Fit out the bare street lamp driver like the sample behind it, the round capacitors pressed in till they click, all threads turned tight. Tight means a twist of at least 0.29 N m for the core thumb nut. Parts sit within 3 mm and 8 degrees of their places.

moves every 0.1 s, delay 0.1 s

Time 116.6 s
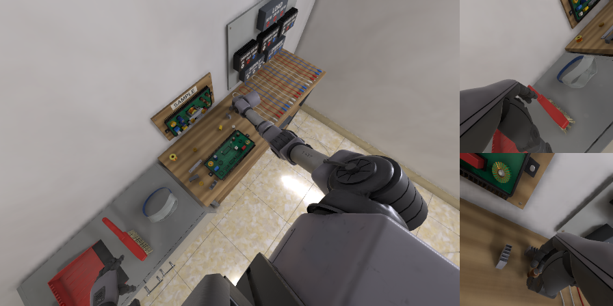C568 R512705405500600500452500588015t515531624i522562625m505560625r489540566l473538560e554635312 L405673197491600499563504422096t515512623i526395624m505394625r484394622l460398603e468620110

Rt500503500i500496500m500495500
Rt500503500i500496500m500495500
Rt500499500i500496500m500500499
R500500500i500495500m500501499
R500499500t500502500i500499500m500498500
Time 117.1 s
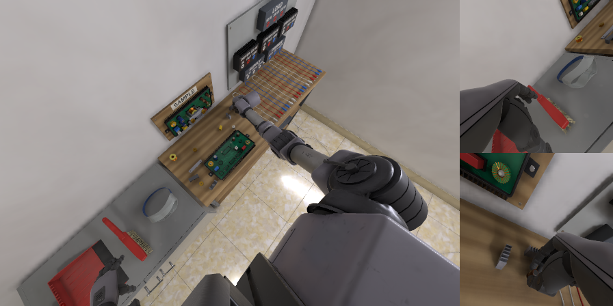C568 R512705405500600500452500588009t515532624i521557625m505556625r489540566l473538560e554635311 L405673197491600499563504422096t515512623i526395624m505394625r484394622l460398603e468620110

R502494498t501514496i500496498m500493498r500500499l500500499
R505488493501501500500t502523492i499493496m500489495r500500497l500500497
R511484476502503501500t502519494m500491496
R515481458504504502500t502520492i499490496m500489494r500500497
R516483445504505502500t502522491i499489496m500488494r500500497l500500498
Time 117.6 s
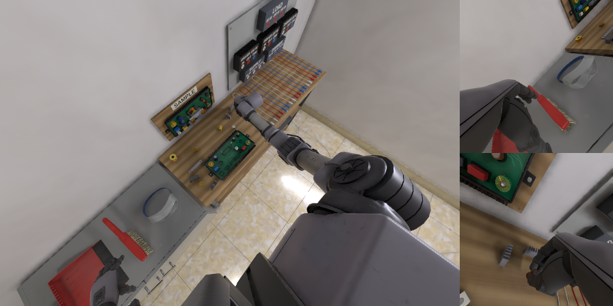C568 R515700398499600502454498589005t516535624i521556625m505555625r489540563l473538557e562639307 L405673198491600499563504422096t515512623i526395624m505394625r484394622l460398603e468620110

R514484440505505503500t502525489i499488495m500486492l500500498
R510490437505505503500t502526489i499487495r500500497l500500498
R506498435505506503500t502525489r500501497l500500498
R497505435504506502500l500501498
R490509439504505502500r500501497l500501498
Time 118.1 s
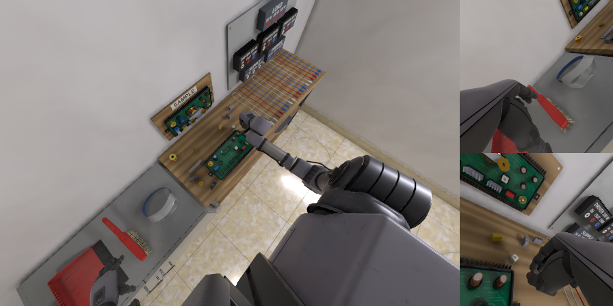C568 R520694367495599512464487592005t515536624i521556625m505555625r488541559l473538554e585646281 L405673197491600498563504422096t515512623i526395624m505394625r484394622l460398603e468620110

R489512456503504502500
R492513473502502501500m500485492r500501498l500501498
R496509488
R498504497500500500500
hold
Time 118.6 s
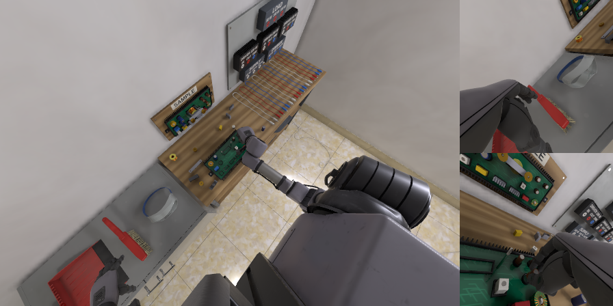C568 R516699350495598517468482593004t515536624i521556625m505555625r488542556l472539552e581651259 L405673197491600498563504422096t515512623i526395624m505394625r484394622l460398603e468620110

hold
R500502500
R500503501501500499500
R500504501
R499504500
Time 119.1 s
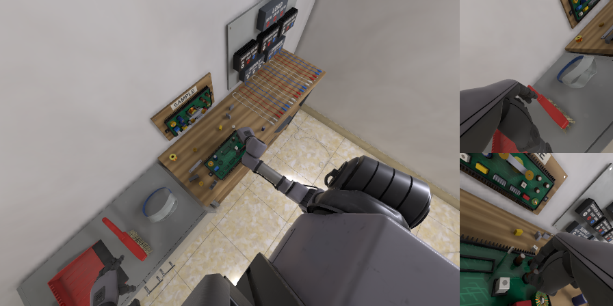C568 R516700350495598518468482593004t515536624i521556625m505555625r488542556l472540551e581651259 L405673197491600499563504422096t515512623i526395624m505394625r484394622l460398603e468620110

R500503498
R501502498499501499500
R501502501495501498500
R499503503491500497500
R498504504491499497500
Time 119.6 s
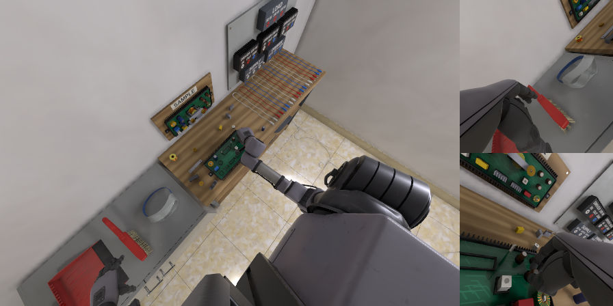C568 R516702350497599513469487594004t515536624i521556625m505555625r488542556l472540551e579651259 L405673197491600499563504422096t515512623i526395624m505394625r484394622l460398603e468620110

R498505503493500498500
R500506501496500498500
R500509500498500499500
R501511499
R501512499t503527489m500487493r500501500l500501499
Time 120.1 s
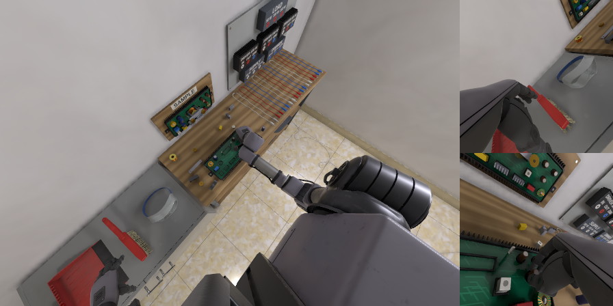C568 R516703351500600505468495595004t515535624i521554624m505554625r488542556l472540551e577651264 L405673197491600499563504422096t515512623i526395624m505394625r484394622l460398603e468620110

hold
hold
R501505499t502521493i499492497m500491496
R500500499t501507498i500497499m500497499
R500500499t500499500i500500499m500500499
R500500500i500500499m500500499
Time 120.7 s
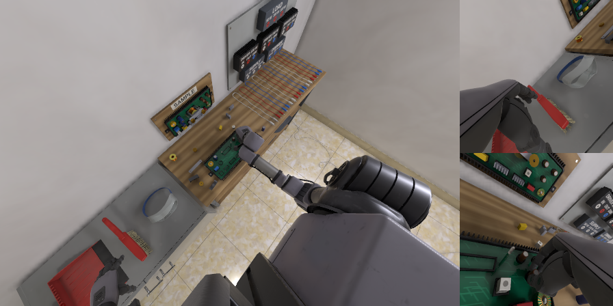C568 R516702351500600504468496595005t515534624i521555625m505554625r488543556l472540550e577651264 L405673197491600499563504423096t515512623i526395624m505394625r484394622l460398603e468620110

R500499500t500499500i500501500m500500499
R500497500m500501500
R500492500t500498500i500502500m500503500
R500484501501498500500t500494500i501508500m500509500r500498503l500499503
R499470505501495499500t500493500i501509500m500511500r500497506l500499504
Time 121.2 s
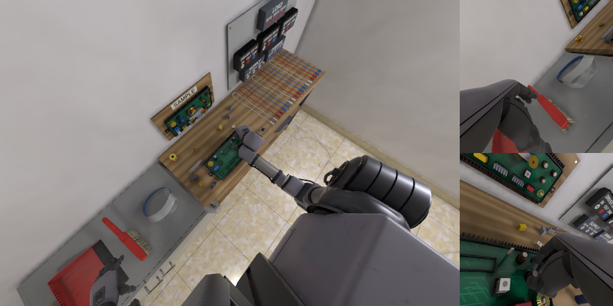C568 R516701351500600505468496595010t516532624i521557625m505557625r488543556l472540550e577651264 L405673197491600499563504422096t515512623i526395624m505394625r484394622l460398603e468620110

R498460512502492498500t500496500m500508501r500497507l500499504
R494467528503489498500t499500500r500499506l500499505
R491482542503488498500r500500504
R489493553504488498500t500501500r500500503l500499504
R489497557504489498500
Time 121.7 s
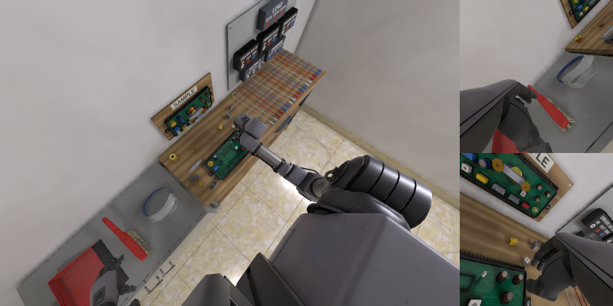C568 R514687362502600509454493589025t515527624i522566625m505567625r489540564l473539557e580649277 L405673197491600499563504422096t515512623i526395624m505394625r484394622l460398603e468620110

R489499557504489498500l500499502
R489501557504488498500
R489507556504488499500
R489514554505489499500
R490521551505489499500
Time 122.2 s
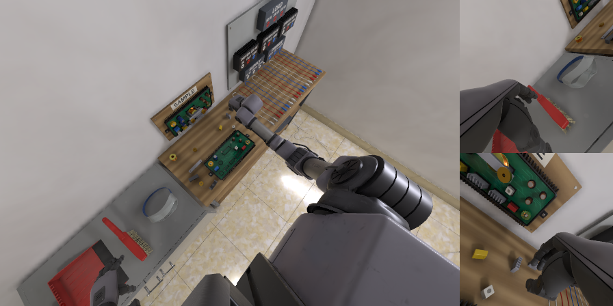C568 R508687392503599515436490576024t515527624i522566625m505567625r489540566l473538560e569642300 L405673198491600499563505422096t515512623i526395624m505394625r484394622l460398603e468620110

R490526546504489499500
R493523532503492500500
R495517517503496500500
R498512505
hold
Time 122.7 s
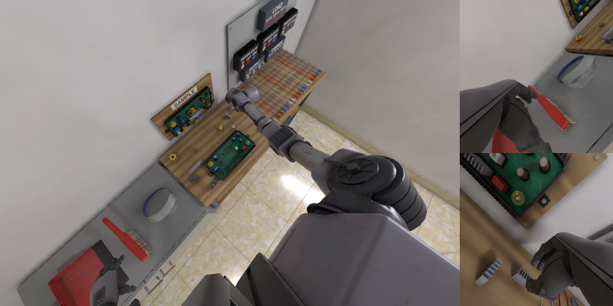C568 R504697412501598522425486564024t515527624i522566625m505567625r489540566l473538560e551632314 L405673198491600499563505422096t515512623i526395624m505394625r484394622l460398603e468620110

R500501500
hold
R500502500t500501500m500498500
R499509500500499500500t500504500i500497501m500495500
R498517500m500495500
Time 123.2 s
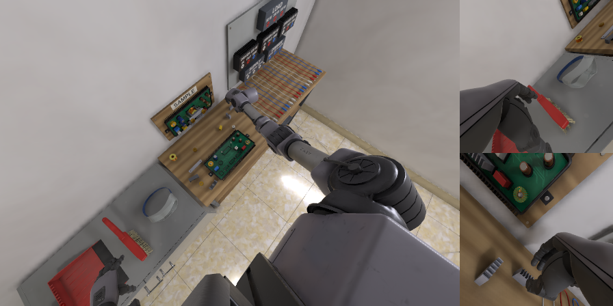C568 R503699412501597522425486564024t515527624i522566625m505566625r489540566l473538560e550632315 L405673197491600499563504422096t515512623i526395624m505394625r484394622l460398603e468620110

R498517499500499500500t500504500i500496500m500495500
R498513499t500504500i499494500m500495500
Ri499494500m500495500
Rt500504500i500495500m500495500
R500500500t500504500i499494500m500494500
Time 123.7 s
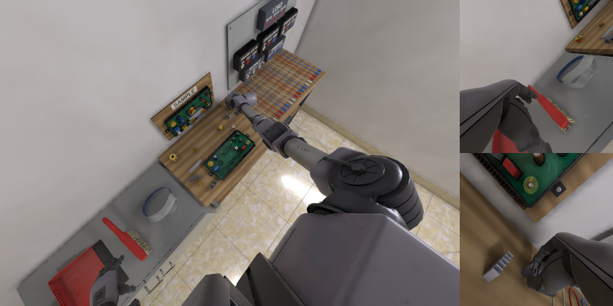C568 R503706412501597522424486563011t515533624i522560626m505559626r489540566l473538560e545629317 L405673197491600499563504422096t515512623i526395624m505394625r484394622l460398603e468620110

Rt500501499i500498499m500499499
Rt501511496i499493497m500495496r500500499l500500499
Rt502522491i499489495m500491494r500500497l500500497
Rt503529488i499486494m500488493
R500499500t503527489r500500497
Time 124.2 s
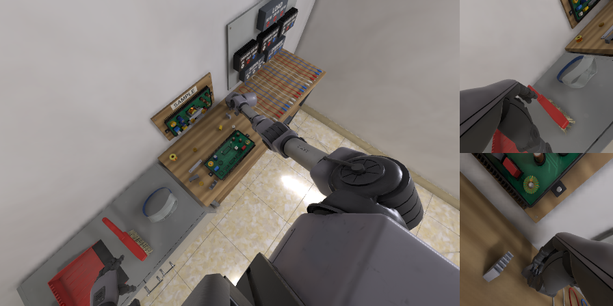C568 R503706412501597522424486563007t515534624i521556625m505556624r489540565l473538559e545629317 L405673197491600499563504422096t515512623i526395624m505394625r484394622l460398603e468620110

R501494499m500488494r500500497l500500498
R502488495l500500498
R504481483501499500500r500500497l500500498
R504477470502499501500r500501497l500500498
R506475459502499501500
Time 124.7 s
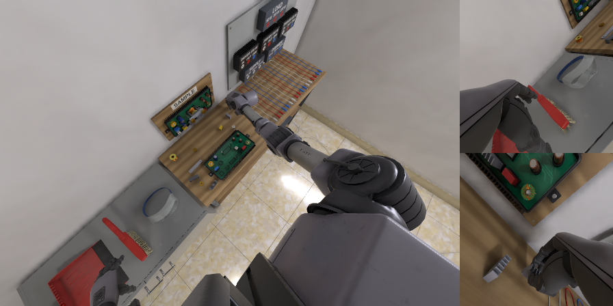C568 R503701409501597523423486563006t515535624i521556625m505556624r489540560l473538555e552634312 L405673198491600499563504422096t515512623i526395624m505394625r484394622l460398603e468620110

R506472453502499502500r500501497l500501498
R507474448503499502500
R507481444503499502500
R507490441503499501500r500501499l500501498
R507497441502499501500
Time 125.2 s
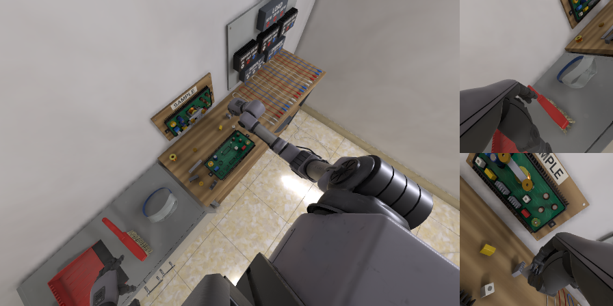C568 R507688384498596528423481561006t515535624i521556625m505556624r488541557l473539553e576645293 L405673197491600499563504422096t515512623i526395624m505394625r484394622l460398603e468620110

R507501439502499502500
R508503440503499502500
R507508441503499501500
R507515441503499501500
R507521443502499501500
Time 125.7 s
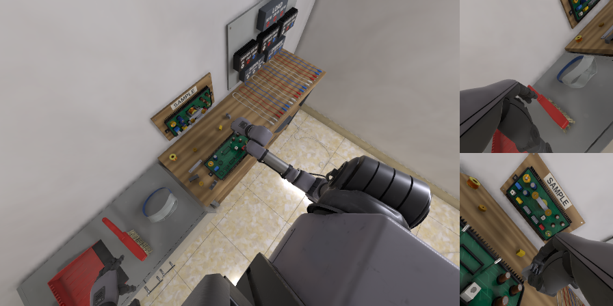C568 R511688354496594534423475558006t515535624i521556625m505556624r488542556l472539551e588648266 L405673198491600498563504422096t515512623i526395624m505394625r484394622l460398603e468620110

R507523447502499502500
R506521457502499501500
R503517473501499501500
R501512488
hold
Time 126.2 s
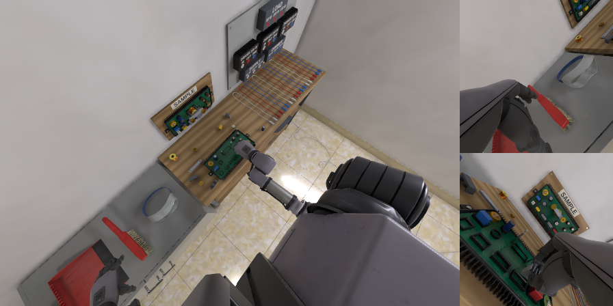C568 R514698330493592537422472556006t515535624i521556625m505556624r488542556l472539551e587646238 L405673197491600498563504422096t515512623i526395624m505394625r484394622l460398603e468620110

R501501500
hold
hold
R499501500
R499503501498501501500
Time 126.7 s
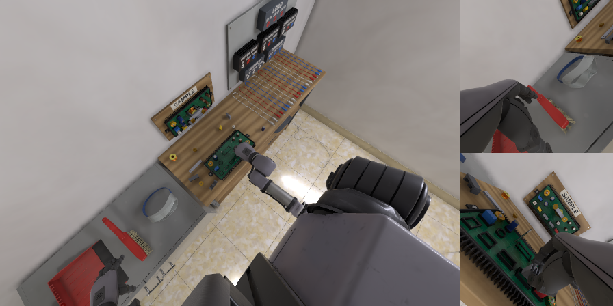C568 R514699329493593537422471556006t515535624i521556625m505556624r488542556l472539551e587646238 L405673197491600499563504422096t515512623i526395624m505394625r484394622l460398603e468620110

R499504501
R500503501
R500502499t504526488m500489495r500501500l500501500
R500501497
R500501497498501499500
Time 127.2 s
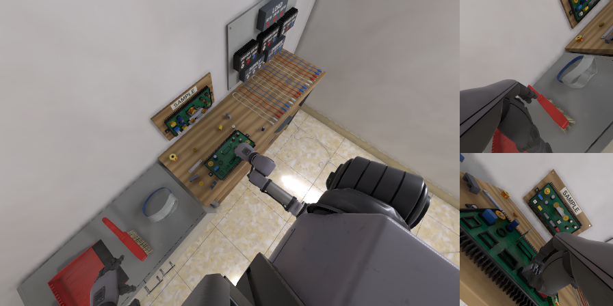C568 R514701329492593536423472557006t515535624i521557625m505556625r488543556l472540551e587646238 L405673197491600499563504422096t515512623i526395624m505394625r484394622l460398603e468620110

R499501500495501497500
R498502502491500495500
R498504504489500494500
R498505504489500494500
R498506503492500495500
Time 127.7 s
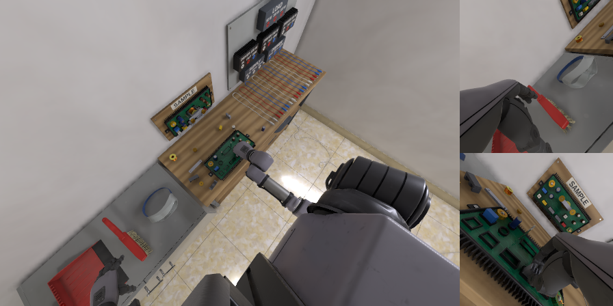C568 R513702329499597524422485561006t515536623i521557625m505556625r488543556l472540551e585648242 L405673197491600499563504422096t515512623i526395624m505394625r484394622l460398603e468620110

R499504502495500497500
R500504500
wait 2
R500502500t503518493i499490496m500492496
R500500500t501505498i500497499m500498499
R500499500t500499500i500501500m500501500
